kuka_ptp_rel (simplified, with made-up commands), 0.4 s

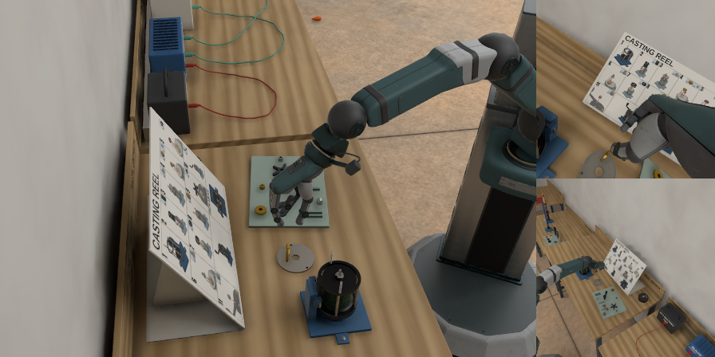R joints 42 39 65 35 22, 621 -465 134, 23 10 -97, 51 -86 3, 12, tips 15 27 125, 16 66 126, 6 43 74. Torso joints 476. Base. Camera 1394 -198 969, -69 -28 -66, -38 92 0

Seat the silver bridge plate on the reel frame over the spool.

PTP_REL {A1 0.49, A2 2.19, A3 2.00, A4 -3.22, A5 0.79}
GRIP(7.7)
SET_thumb({thumb_x -0.1, thumb_y 4.2, thumb_z 0.3})
SET_index({index_x 0.1, index_y -0.8, index_z -0.4})
